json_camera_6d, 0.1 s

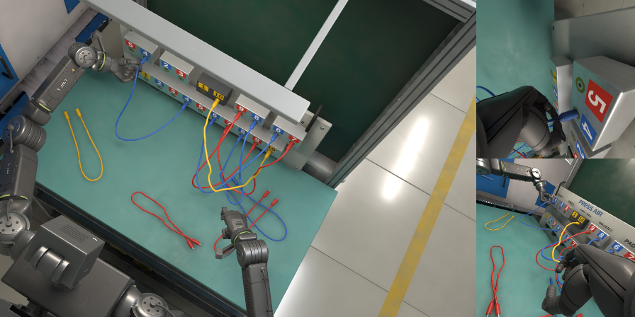R -46 197 1497, -35 24 90, -9 -97 22, 13, tips 14 21 90, 14 57 92, 5 37 62, -8 34 55, -18 33 50. L -307 -297 1634, 99 -6 13, 10 -39 -92, 0, tips 15 -30 90, 16 -45 91, 6 -37 55, -8 -35 48, -18 -34 44. Base. Camera 1710, 13 -37 -92
{"right": {"position": [-0.046, 0.197, 1.497], "rotation": [-0.932, 0.008, -0.364, -0.094, -0.971, 0.221], "gripper": 0.013, "thumb": [0.014, 0.021, 0.090], "index": [0.014, 0.057, 0.092], "middle": [0.005, 0.037, 0.062], "ring": [-0.008, 0.034, 0.055], "little": [-0.018, 0.033, 0.050]}, "left": {"position": [-0.307, -0.297, 1.634], "rotation": [-0.110, -0.919, 0.378, 0.099, -0.389, -0.916], "gripper": 0.000, "thumb": [0.015, -0.030, 0.090], "index": [0.016, -0.045, 0.091], "middle": [0.006, -0.037, 0.055], "ring": [-0.008, -0.035, 0.048], "little": [-0.018, -0.034, 0.044]}, "base": [0.000, 0.000, 0.000]}

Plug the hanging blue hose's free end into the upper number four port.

{"right": {"position": [-0.044, 0.211, 1.514], "rotation": [-0.933, -0.044, -0.357, -0.041, -0.973, 0.228], "gripper": 0.013, "thumb": [0.014, 0.021, 0.090], "index": [0.014, 0.057, 0.092], "middle": [0.005, 0.037, 0.062], "ring": [-0.008, 0.034, 0.055], "little": [-0.017, 0.033, 0.050]}, "left": {"position": [-0.306, -0.298, 1.635], "rotation": [-0.110, -0.919, 0.379, 0.100, -0.389, -0.916], "gripper": 0.013, "thumb": [0.014, -0.020, 0.092], "index": [0.014, -0.059, 0.092], "middle": [0.006, -0.037, 0.059], "ring": [-0.008, -0.033, 0.055], "little": [-0.018, -0.033, 0.050]}, "base": [0.000, 0.000, 0.000]}
